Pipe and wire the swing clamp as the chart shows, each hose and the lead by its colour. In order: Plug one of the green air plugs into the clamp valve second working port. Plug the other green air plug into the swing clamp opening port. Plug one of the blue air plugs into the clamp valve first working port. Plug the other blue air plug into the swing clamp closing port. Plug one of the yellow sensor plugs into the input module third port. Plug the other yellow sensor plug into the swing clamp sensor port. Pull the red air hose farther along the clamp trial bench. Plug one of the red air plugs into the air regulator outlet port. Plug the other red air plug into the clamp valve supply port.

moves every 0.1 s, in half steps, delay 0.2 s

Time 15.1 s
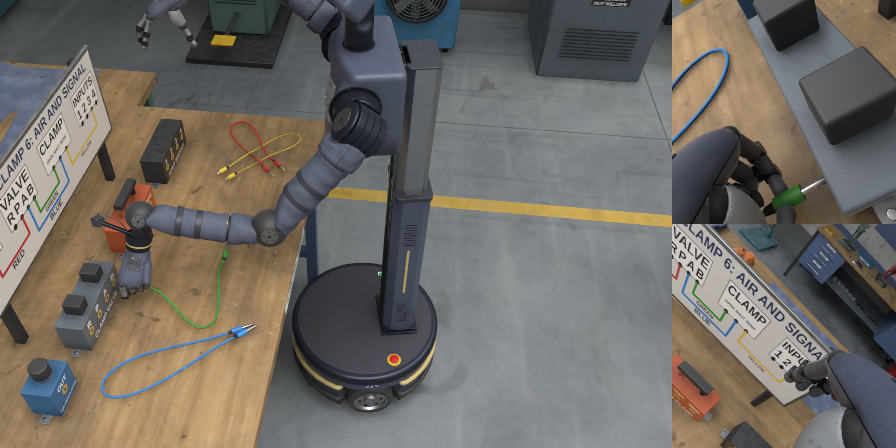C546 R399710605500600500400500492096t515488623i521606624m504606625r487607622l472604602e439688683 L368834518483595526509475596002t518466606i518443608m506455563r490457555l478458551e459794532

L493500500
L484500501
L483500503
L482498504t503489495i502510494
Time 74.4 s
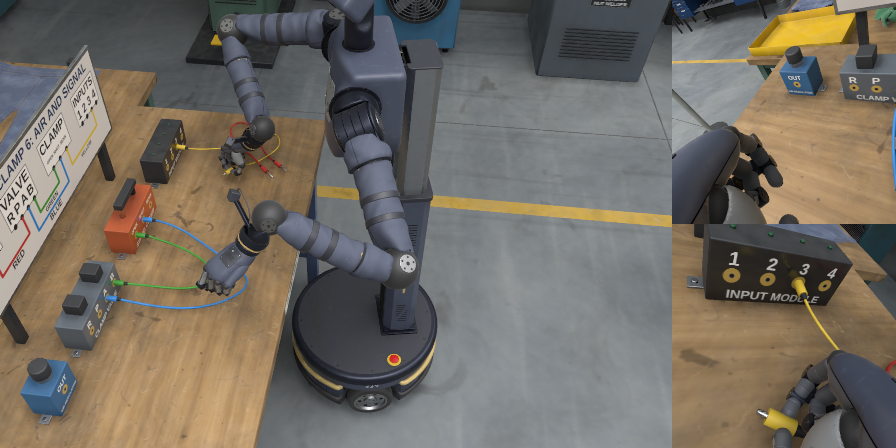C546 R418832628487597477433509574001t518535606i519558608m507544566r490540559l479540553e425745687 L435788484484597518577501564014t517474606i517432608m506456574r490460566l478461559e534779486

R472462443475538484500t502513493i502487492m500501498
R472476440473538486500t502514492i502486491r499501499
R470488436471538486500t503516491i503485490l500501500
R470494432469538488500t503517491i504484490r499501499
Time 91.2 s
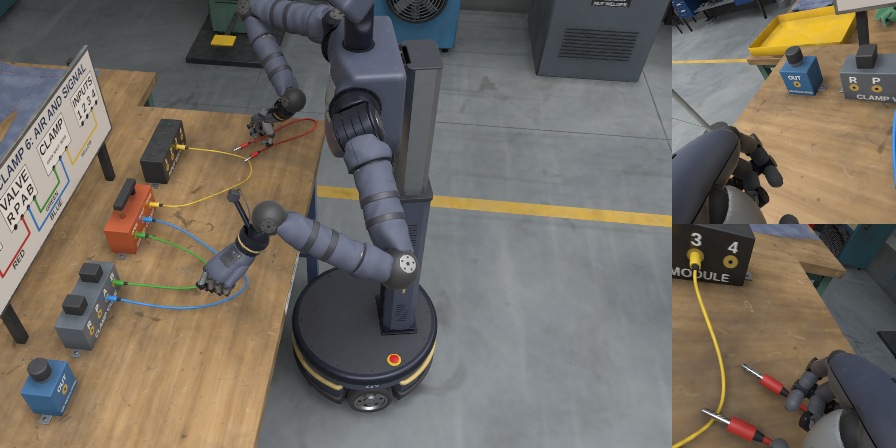C546 R439833663483597483428500570014t517527607i517568608m506544574r490540566l479539560e437745713 L435788484484597518577500564014t517474606i517432608m506456574r490460566l478461559e534779486

hold
hold
R490514490500498500500t500502499i500498499r500500499
R482528480500496500500t500504499i500496499m500500498r500501498l500500498
R482536477t500501500i500499500m500500501r500501500l500500499
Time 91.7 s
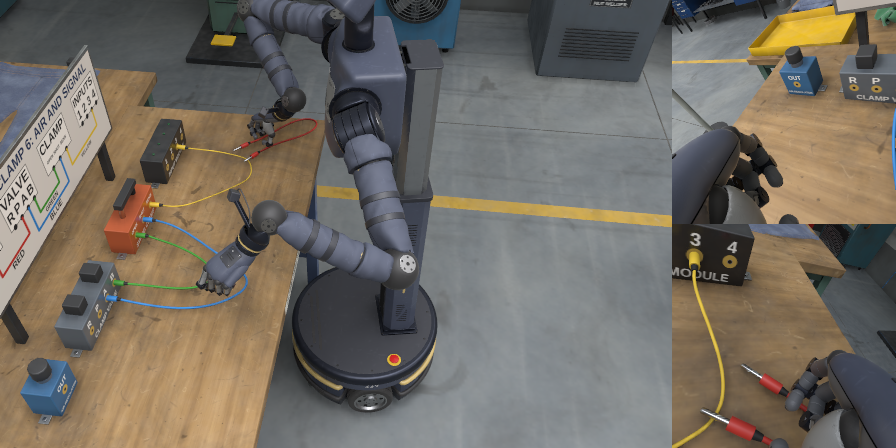C546 R439833663483597483428500570014t517527607i517568608m506544574r490540566l479539560e436745712 L435788484484597518577501564014t517474606i517432608m506456574r490460566l478461559e534779486

R485540479498498499500t500504499i500496499m500500499r500500499l500500499
R491534489t500503501i500496501m500500501r500500501l500500501e491516479
R497524498m500500501e491508479
R500512500t500502501i500496501
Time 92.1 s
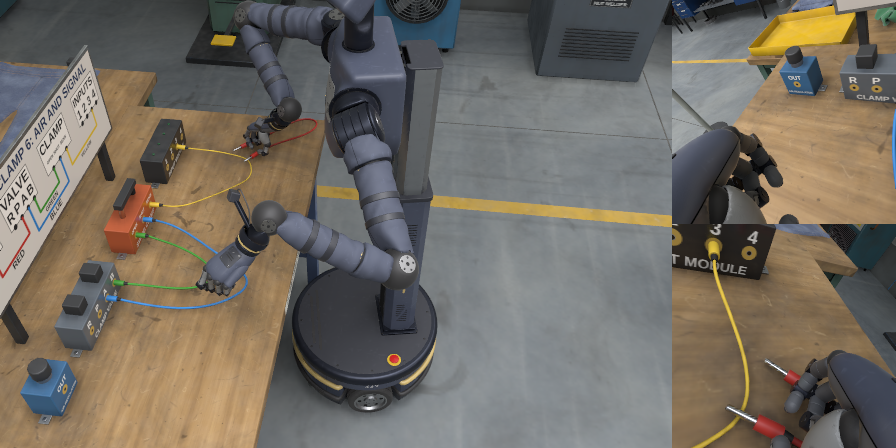C546 R435842658484597482427500568008t517531606i518564607m506544573r490540565l479539559e434750707 L435788484484597518577501564014t517474606i517432608m506456574r490460566l478461559e534779486

R500504500t500502500i501495500
R500504500t500502500i501495500
Rt500503500i500495500
Rt501505497i501495497m500500499r500500499l501500499
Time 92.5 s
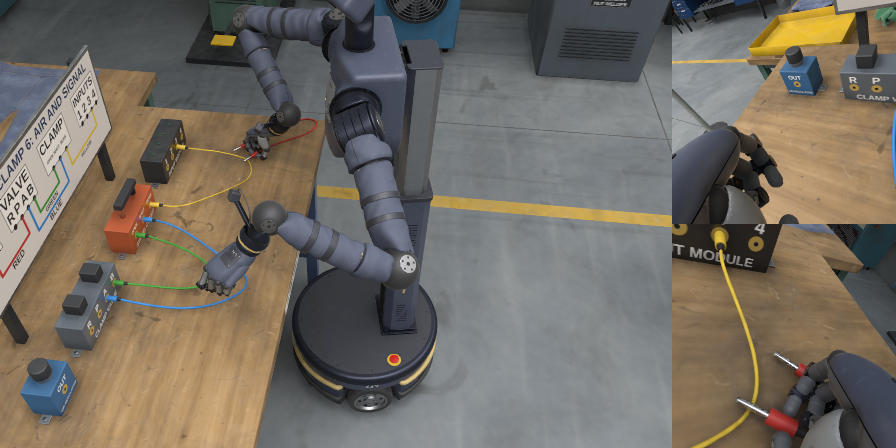C546 R435843658484597482427500568004t517533606i518560608m506543574r490540566l478539559e433750705 L435788484484597518577501564014t517474606i517432608m506456574r490460566l478461559e534779486

Rt502511494i502489493m500500497r500500497l501500497
Rt502517490i503484489
Ri503485491m500500497r500500497
R502498501t502516492i503484491m500500497r500500497l500500498
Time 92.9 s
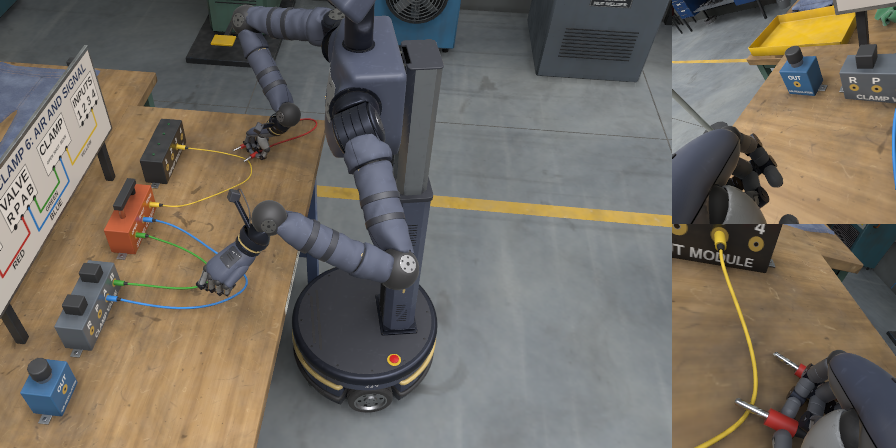C546 R435843658484597482427500568001t518534605i519558607m506543572r490540564l479539558e433750705 L435788484484597518577501564014t517474606i517432608m506456574r490460566l478461559e534779486

R500478500m500500497l501500498e509494514
R498454499500506500500t502514493i502485492m500500497r500500497l501501498e515486531
R491432496500520500500t502510495i502489494m500500497r500500497l500501498e509478521
R485420494500536500500t501506497i501493496m500500497l500500498
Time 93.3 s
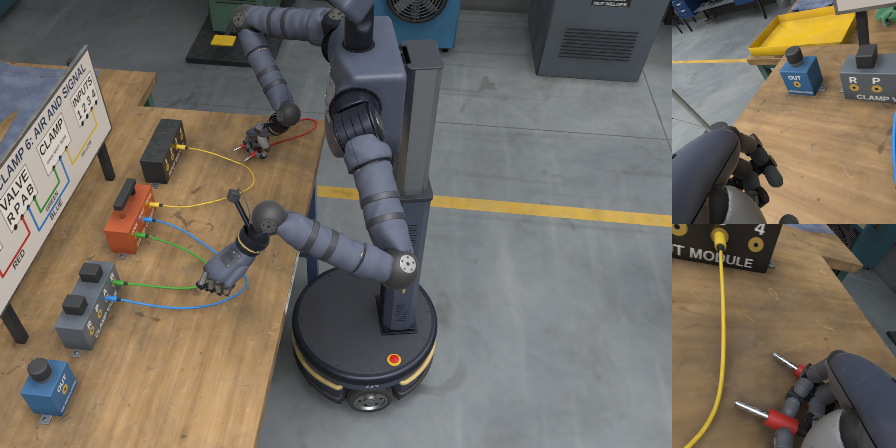C546 R435840658484597482427500569000t517535605i519557607m506544569r490540561l479539555e435749709 L435788484484597518577501564014t517474606i517432608m506456574r490460566l478461559e534778486

R480420493500546500500t501508496i500491495m500500497r500501497l500500498e490468490
R482422494502548501500t502511495i500489494m500500497l500501498e484464481
R486422499502550501500t502513493i501487492e488464486
R490422503500550500500t503515492i503486491m500501498r499501499e491458491
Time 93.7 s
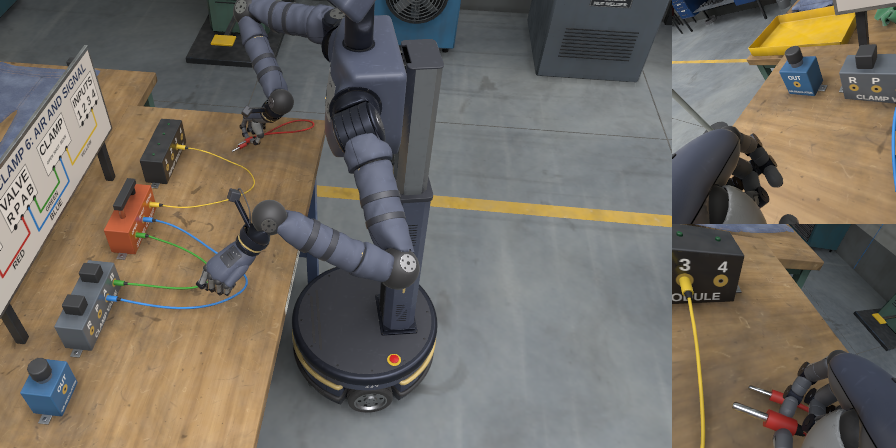C546 R431823657479597487449500586001t517534606i519557608m506544565r491541558l479540553e433742708 L435788484484597518577501564014t517474606i517432608m506456574r490460566l478461559e534779486

R493420507500550500500t503516491i501485490l500501499e492438487 Le500502500
R494420508500548500500t504517491i500484490r499501499e496422482
R495424506501546498500i504485490r500501499e501414486
R495432506501544498500i503485490e506416485
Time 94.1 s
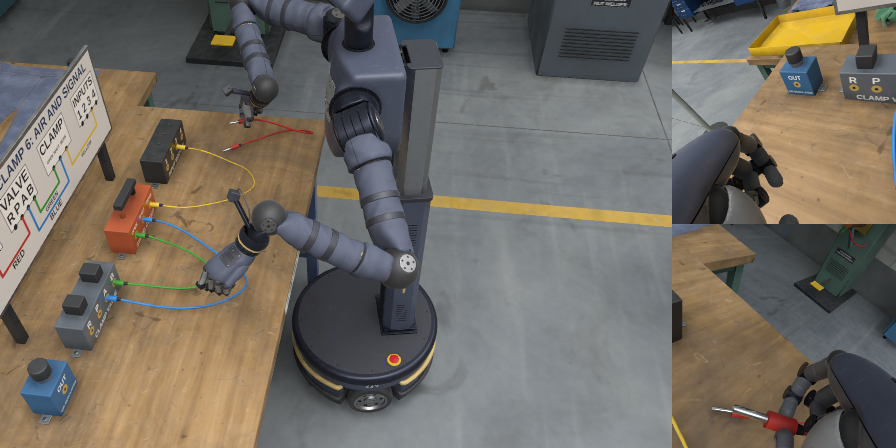C546 R429803659475597497489500599001t517535605i519557607m506545563r490542556l478542551e432729705 L435788484484597518577501564014t517474606i517432608m506456574r490460566l478461559e534779486

R495448506500534500500e510430490
R498464506500522500500t503515492i503486491r500501500e510446493
R499480504500512500500t503513493i502487492e507468493
Rt502509496i501491495m500501499r500501499
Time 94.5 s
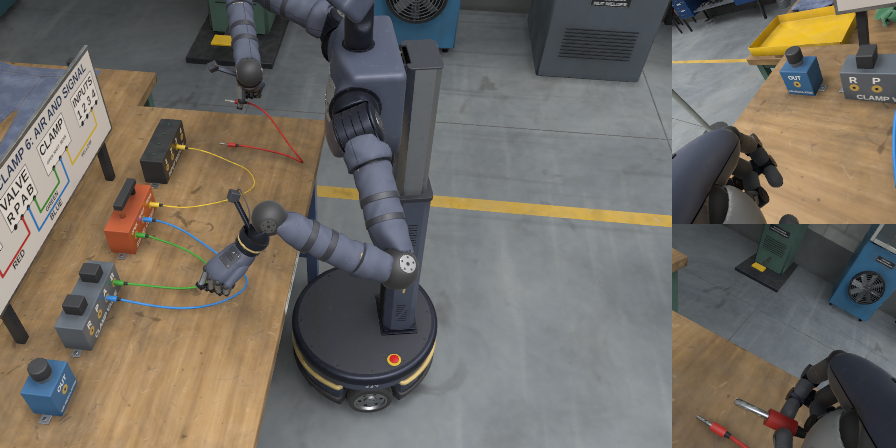C546 R428792660476597503514500599001t517535606i519557608m506545563r490542556l478542551e434713703 L435788483484597518577501564014t517474606i517432608m506456574r490460566l478461559e534779486

Rt502507497i501493496
Rt501507497
hold
B500500502
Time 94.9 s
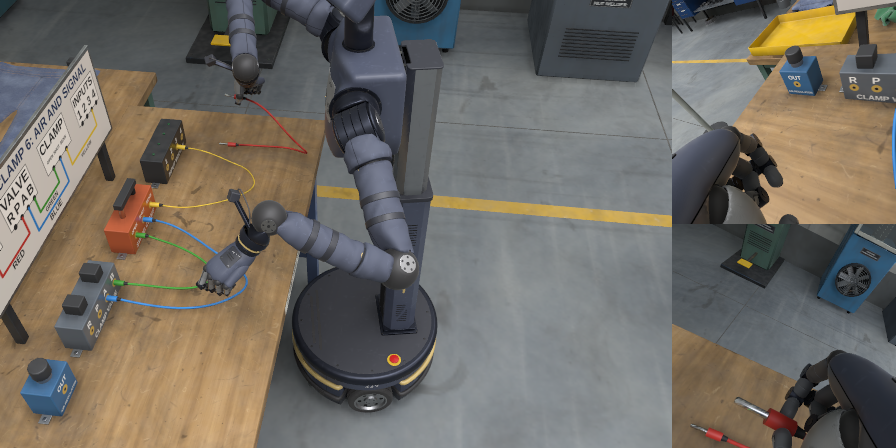C546 R428790661476597504517500599002t518534606i519557608m506545562r490543555l478542551e434712703 L435788484484597518577501564014t517474606i517432608m506456574r490460566l478461559e534779486

B500500508
B500500517
B500500526
R500500497 B500500533
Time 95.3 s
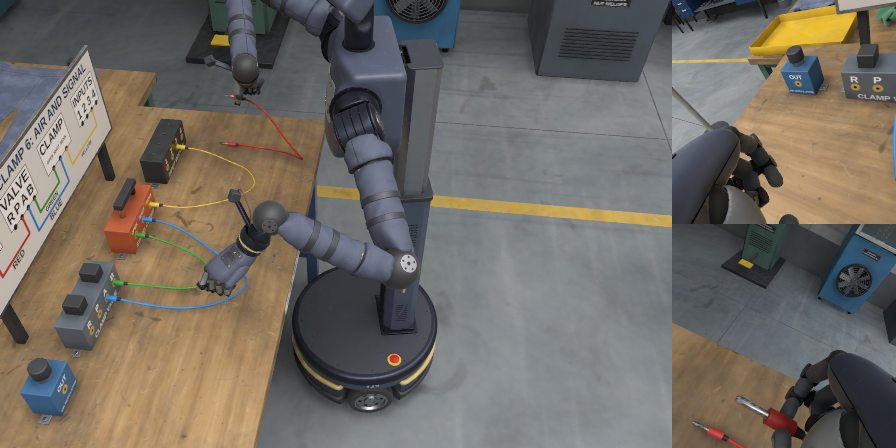C546 R427790658476597503515500599002t518534606i519557608m506546562r490543555l478542551e432712700 L438788482484597518576501566014t517474606i517432608m506456574r490460566l478461559e537779486

L502500497 B500500539
B500500546
L502500501 B500500552
L502500501 B500500558
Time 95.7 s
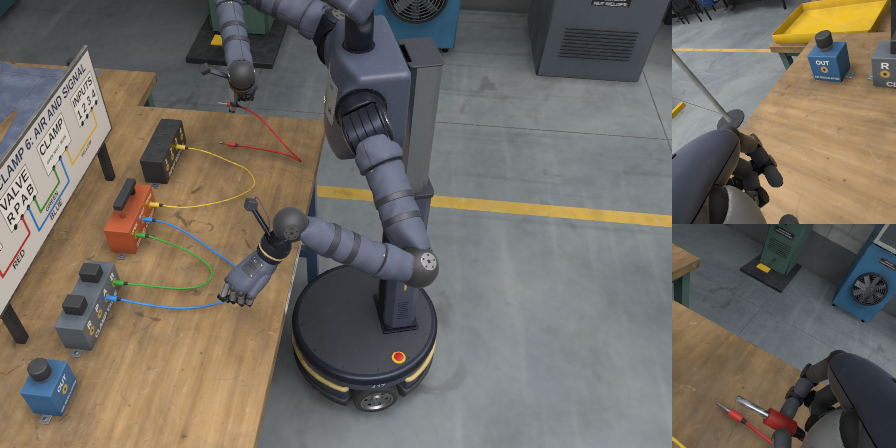C546 R423790648476597501505500600002t518534606i519557608m506546562r490543555l478542551e422712688 L452788473482597516569501573014t517474606i517432608m506456574r490460566l478461559e552779489

B500500563
R501500498 B500500568
L503500500 B500500572
B500500576
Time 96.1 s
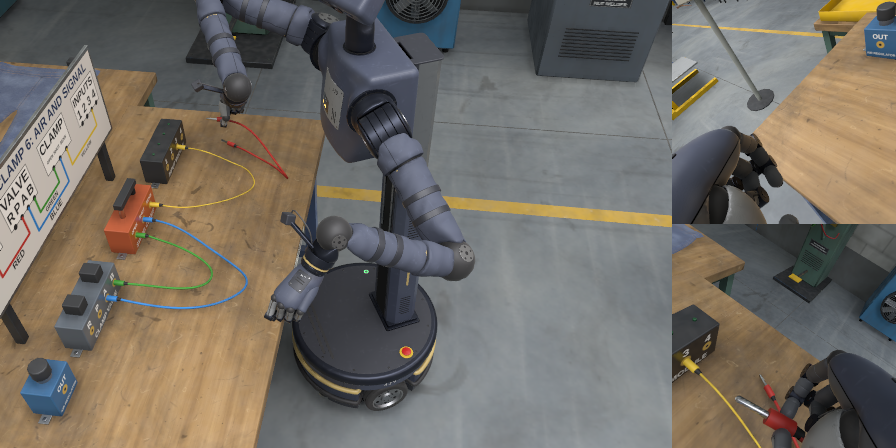C546 R418790628476597496486500599002t518534606i519557608m506546562r490543555l478542551e409712667 L479788462479597513554501584014t517474606i517432608m506456574r490460566l478461559e575779496

R500498500 B500500578
B500500580
B500500581
B500500581
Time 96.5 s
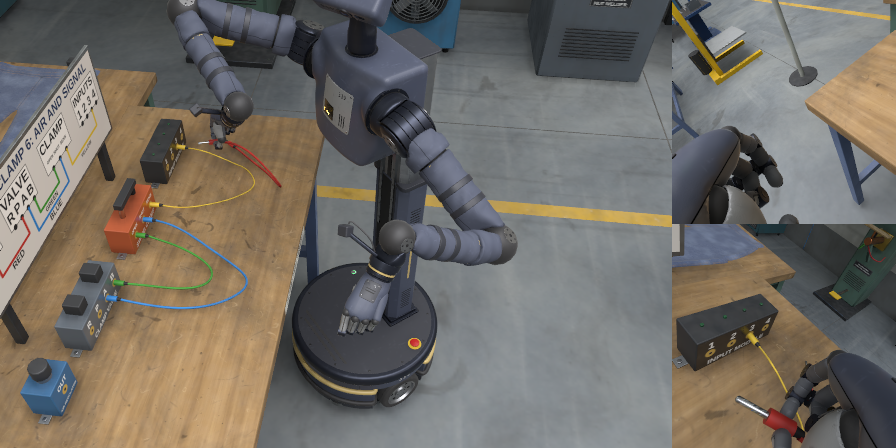C546 R417790602477597491463500593002t518534606i519557608m506546562r490543555l478542551e399712637 L515788455477597507533501595014t517474606i517432608m506456574r490460566l478461559e601779511

B500500581
B500500580
B500500578
B500500575
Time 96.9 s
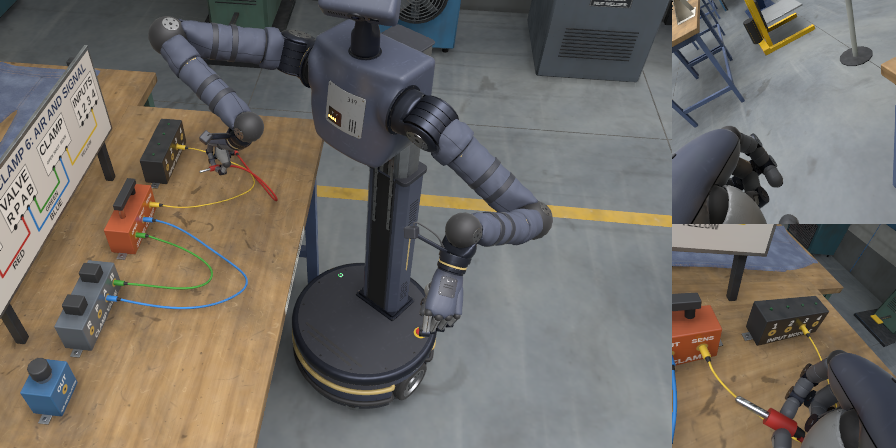C546 R422790575480597486441500581002t518534606i519557608m506546562r490543555l478542551e396712605 L555788457476597501508501600014t517474606i517432608m506456574r490460566l478461559e623779533

B500500571
B500500567
B500500563
B500500557
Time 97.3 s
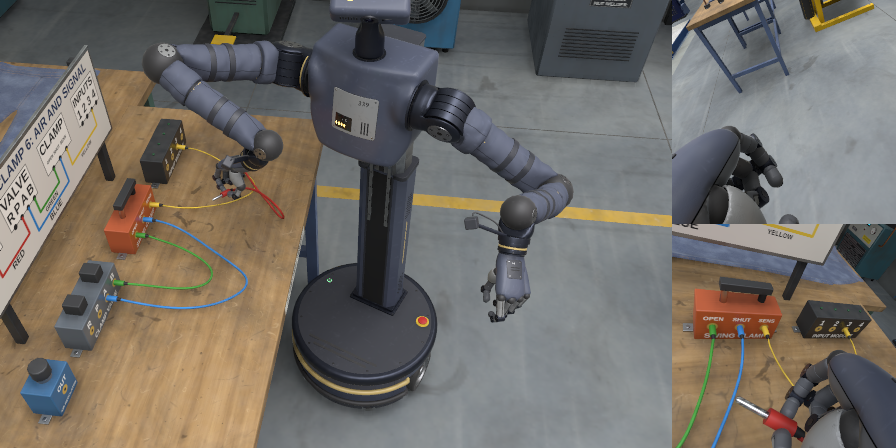C546 R433790552484597482424500565002t518534606i519557608m506546562r490543555l478542551e401712576 L589788468476597496485501599014t517474606i517432608m506456574r490460566l478461559e638779557

B500500551
L498500499 B500500545
R499500502 B500500538
B500500530
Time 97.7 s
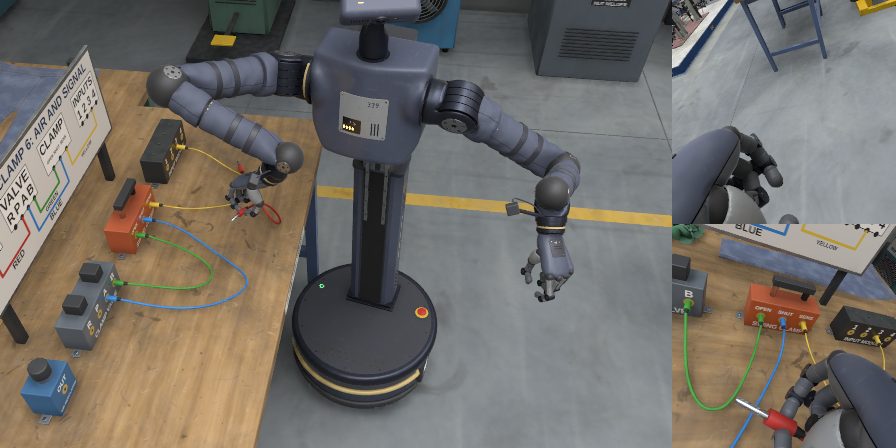C546 R445790537487597479414500551002t518534606i519557608m506546562r490543555l478542551e408712556 L613788481477597492468501595014t517474606i517432608m506456574r490460566l478461559e645779576

L497498500 B500500523
B500500516
R497500500 L497500498 B500500508
B503500502
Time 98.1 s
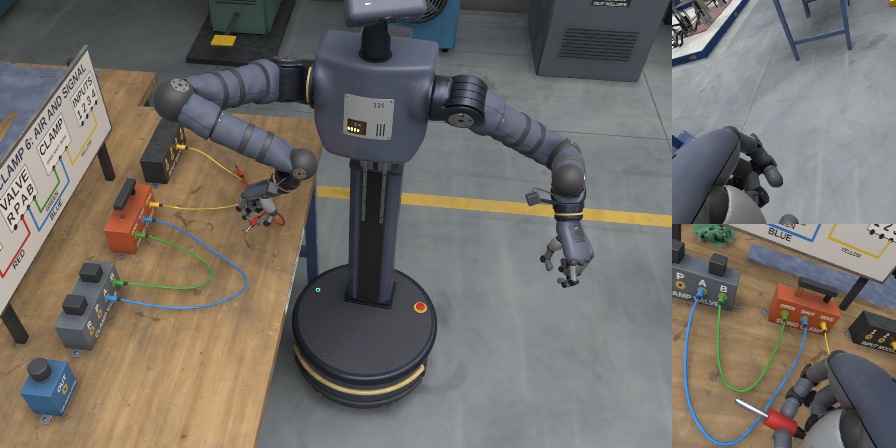C546 R452790531489597478410500544002t518534606i519557608m506546562r490543555l478542551e413712547 L623788489478597490460501592014t517474606i517432608m506456574r490460566l478461559e648779585

B514500499
B528500498
B540500498
B549500498
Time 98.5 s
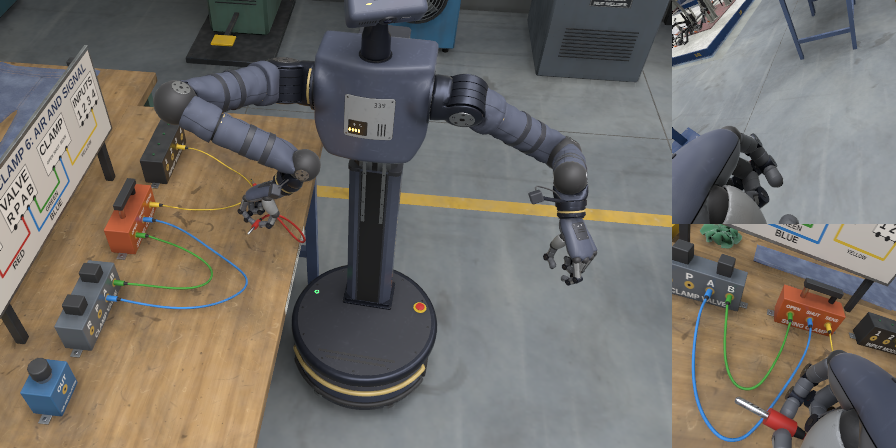C546 R451790527490597477410500543002t518534606i519557608m506546562r490543555l478542551e412712541 L624787487478597489459501591014t517474606i517432608m506456574r490460566l478461559e647779579

B556500498
B559500498
B558500499
B555500499
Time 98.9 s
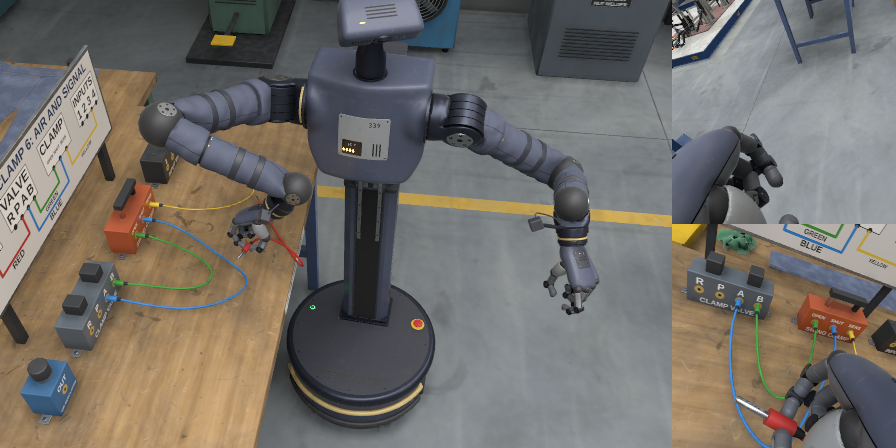C546 R446790504490597478410500543002t518534606i519557608m506546562r490543555l478542551e407712518 L618788462478597490460501592014t517474606i517432608m506456574r490460566l478461559e642779555

B548500499
B537500499
B525500499
R502496511 B512500500
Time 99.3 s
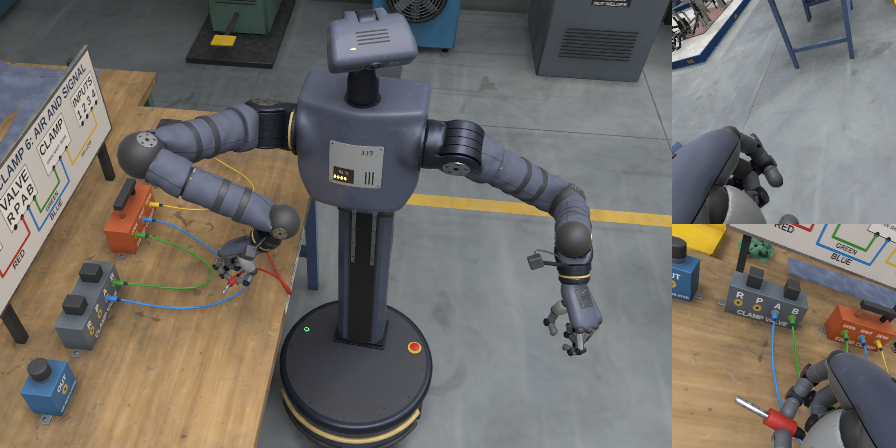C546 R441791481490597478410500544002t518534606i519557608m506546562r490543555l478542551e402712498 L613788439478597490460500592014t517474606i517432608m506456574r490460566l478461559e638779533

hold
hold
hold
hold
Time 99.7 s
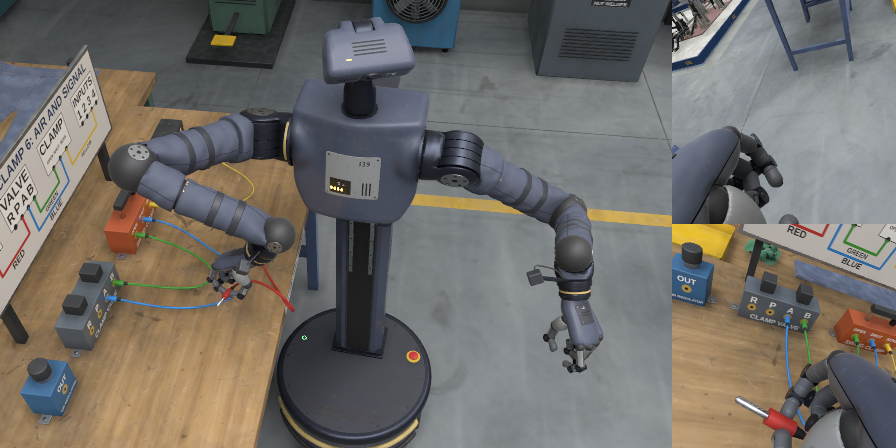C546 R440790478489597478410500544002t518534606i519557608m506546562r490543555l478542551e402712495 L612788435478597490460500592014t517474606i517432608m506456574r490460566l478461559e637779530

hold
hold
hold
R490500483498506499500
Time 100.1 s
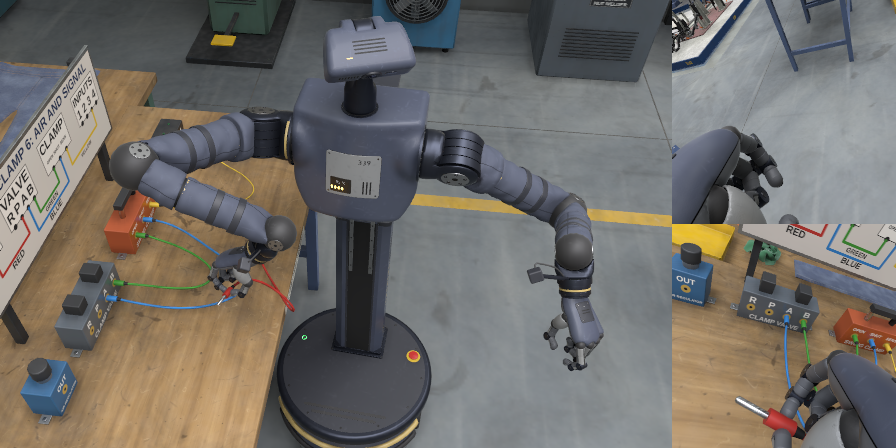C546 R441791477489597478410500544002t518534606i519557608m506546562r490543555l478542551e402712495 L612788435478597490460500592014t517474606i517432608m506456574r490460566l478461559e637779531

R476502458498514496500
R465504435499522494500
R457504420496526495500
R451504410495530494500t502509496i501492496m500500501
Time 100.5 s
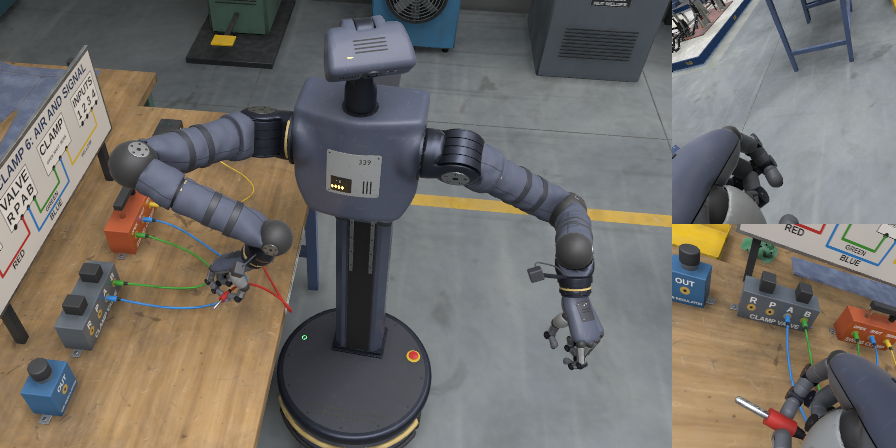C546 R437791471490597478414502550002t518534606i519557608m506546562r490543555l478542551e399713496 L613788435478597490460501592014t517474606i517432608m506456574r490460566l478461559e637779531

R451504408493532493500t502511495i501490495
R449504406493530493500t503512493i502489493e509510487
R450504405494530495500t503514492i503487492
R450504405492532497500t502516491i503486491
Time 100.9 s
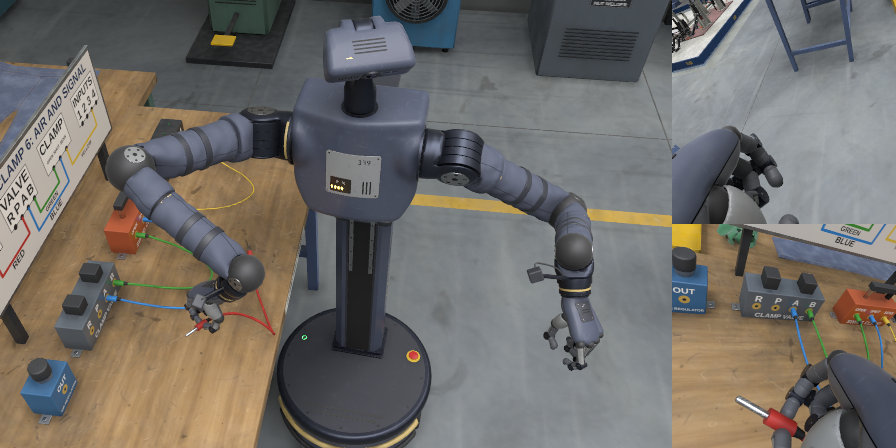C546 R427792451489597477428508569002t518534606i518557608m506546563r490543555l478542551e400716495 L613788435478597490460501592014t517474606i517432608m506456574r490460566l478461559e637779531

R450504405491532496500t502517491i502484490
R448508408489532495500
R443514415489534495500t502517491i504483490
R438530435485538494500
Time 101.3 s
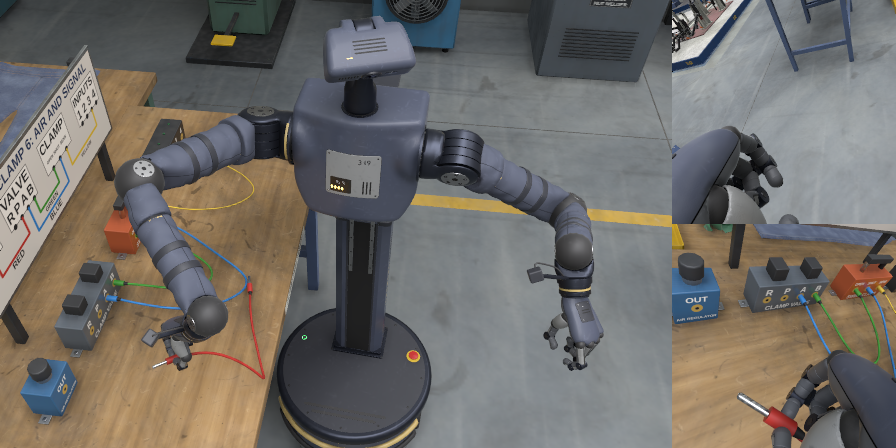C546 R415793430487596475448514584001t519535605i519557607m506546563r490543555l478542551e406722488 L613788435478597490460501592014t517474606i517432608m506456574r490460566l478461559e637779531

R433546464482540494500
R432562502479538495500
R437572533478534496500
R441576551477532498500
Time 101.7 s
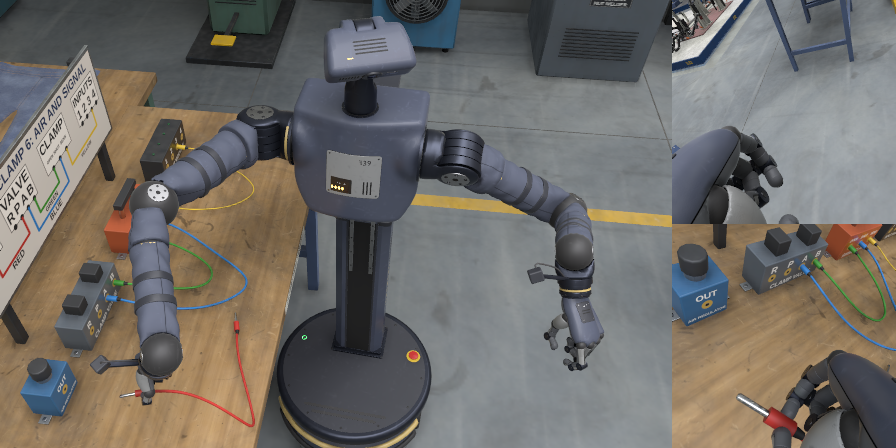C546 R401801418484594470475526593001t519535606i518557608m506546563r490543555l478542551e407731486 L613788435478597490460501592014t517474606i517432608m506456574r490460566l478461559e637779531

R445574556478530499500
R448574559481528499500
R449570554481526499500e453520555
R448560541486520499500e469516539
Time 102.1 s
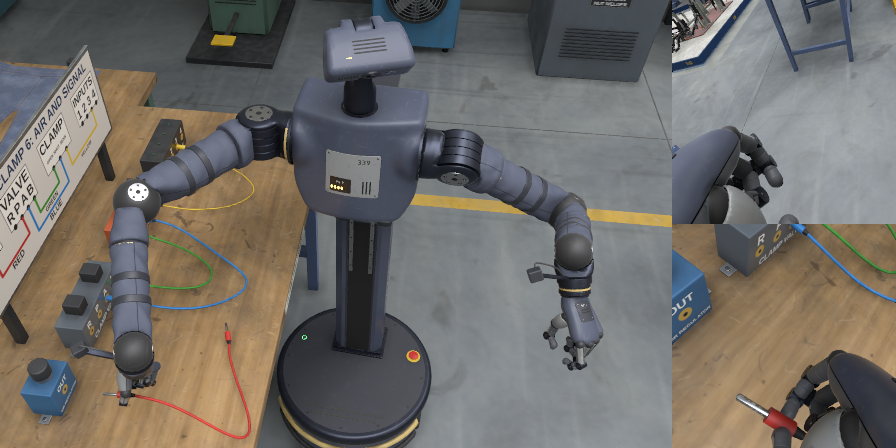C546 R387818429476588459498541591001t519535606i518557608m506546563r490543555l478542551e394737498 L612788435478597490460501592014t517474606i517432608m506456574r490460566l478461559e637779531

R449546530492512501500
R455532517496506499500
R464520509498502499500t501513493i503486492m500500499
R469516505t501509496i502490495
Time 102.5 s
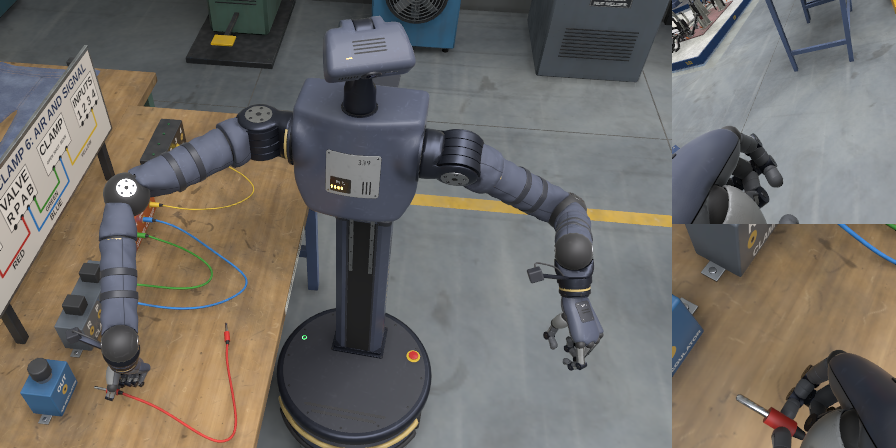C546 R376830437470584455510550586001t519535606i518557608m506546563r490543555l478542551e389741504 L612788435478597490460501592014t517474606i517432608m506456574r490460566l478461559e637779531

R475514504t501507497i502492496
R486508502
Ri501491495
hold
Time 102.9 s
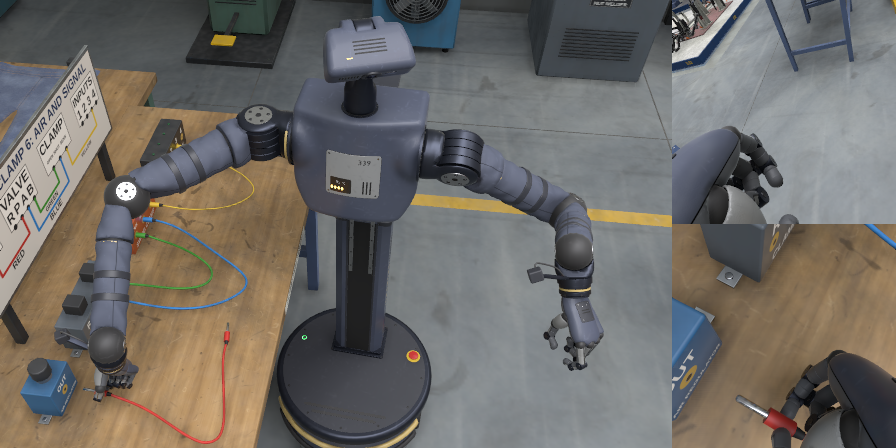C546 R369833438470584455511550586002t519534606i519557608m506546562r490543555l478542551e389743505 L613788435478597490460501592014t517474606i517432608m506456574r490460566l478461559e637779531

hold
R486498502499500494500
R473498503498498489500
R464500506498496486500
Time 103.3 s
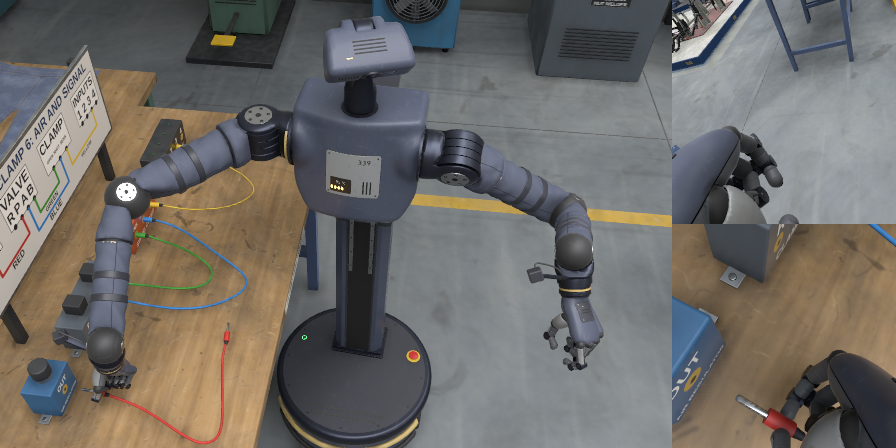C546 R369833438471584455511550586002t519534606i518557608m506546562r490543555l478542551e389743505 L613788435478597490460501592014t517474606i517432608m506456574r490460566l478461559e637779531

R464500506498496486500
R469500505499498492500
R479500502
R484500501
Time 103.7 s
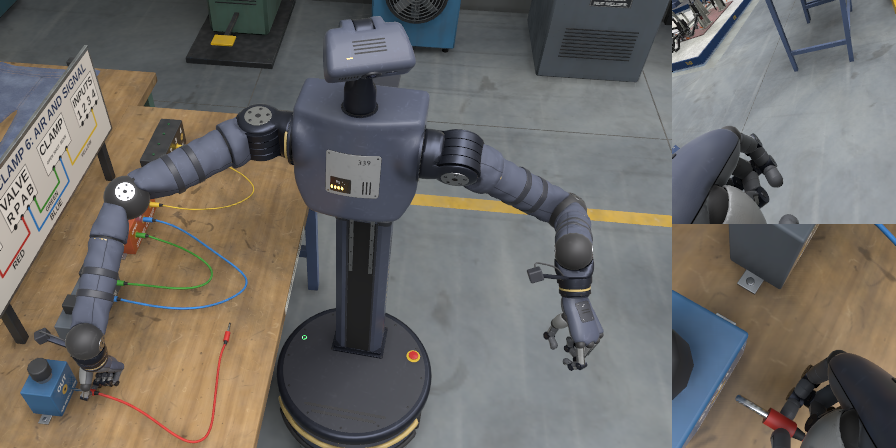C546 R362833439480586453514550586002t519534606i518557608m506546562r490543555l478542551e388745507 L612788435478597490460501592014t517474606i517432608m506456574r490460566l478461559e637779531

R487498501
hold
hold
hold
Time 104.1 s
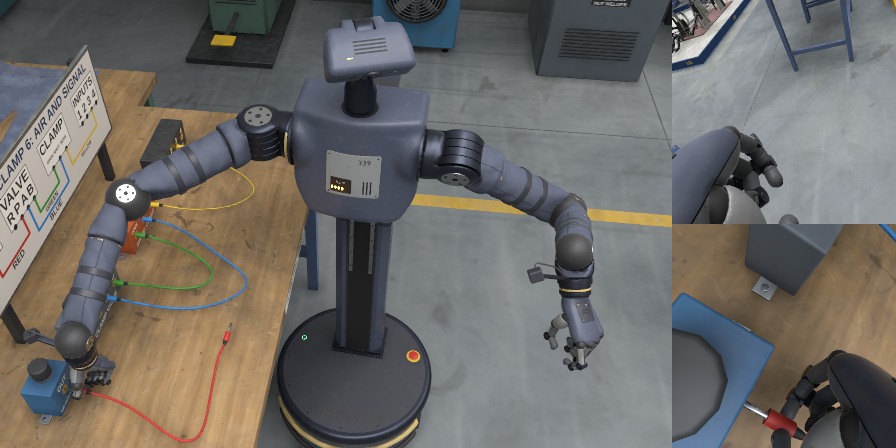C546 R358833439481586453514550586002t518534606i518557608m506546562r490543555l478542551e388746507 L613788435478597490460501592014t517474606i517432608m506456574r490460566l478461559e637779531

hold
R494500501500500503500
R489500502501502506500t500509496m500500501
R489500502501502508500
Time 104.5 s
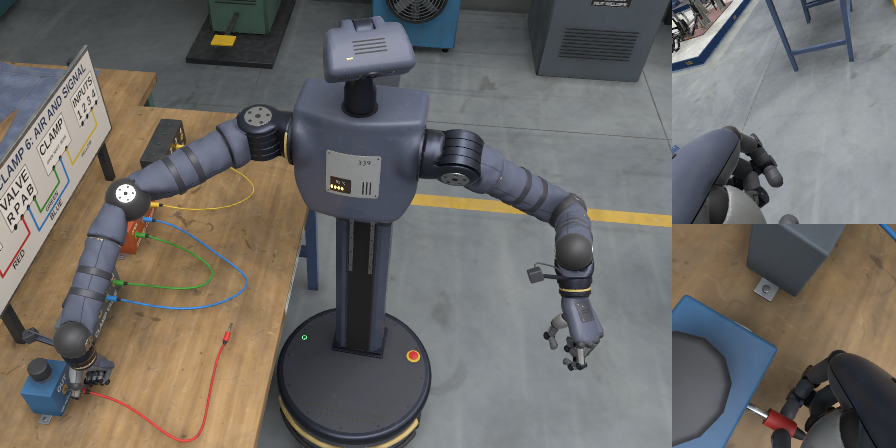C546 R358833439480586453513550586002t518534606i518557608m506546562r490543555l478542551e388746506 L613788435478597490460501592014t517474606i517432608m506456574r490460566l478461559e637779531

R489500502502502511500
R488500503500504510500t501510495i502490493
R486500502500504510500t502512494i503488492
R483500503t502514493i503486491
